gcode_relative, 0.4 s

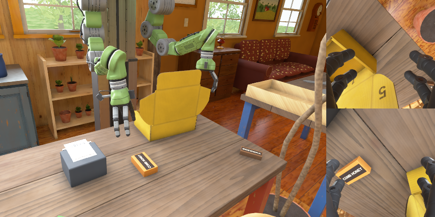R 512 -254 116, 19 10 -98, -78 62 -9, 124, tips 18 -70 148, 18 70 148, -18 69 147, -18 -70 148. L 470 202 182, 11 -8 -99, 74 67 3, 82, tips 18 51 147, 18 -47 146, -18 -47 147, -18 48 147. Base. Camera 1185 -612 538, -71 57 -41, 60 80 7

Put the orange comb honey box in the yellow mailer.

T1 G91 G1 X75.4 Y-0.7 Z-1.0 A-4.4 B6.7 C23.1 S123.9
T1 M100 (thumb) 0.0 0.9 -0.4
T1 M100 (index) 0.0 -0.2 0.2
T1 M100 (middle) 0.0 0.3 0.2
T1 M100 (ring) 0.0 -0.5 0.2
T2 G91 G1 X2.1 Y13.9 Z10.1 A1.2 B3.1 C-6.9 S53.2
T2 M100 (thumb) 0.0 -8.1 0.3
T2 M100 (index) 0.0 14.3 -0.1
T2 M100 (middle) 0.0 14.5 -0.1
T2 M100 (ring) 0.0 -14.4 -0.1
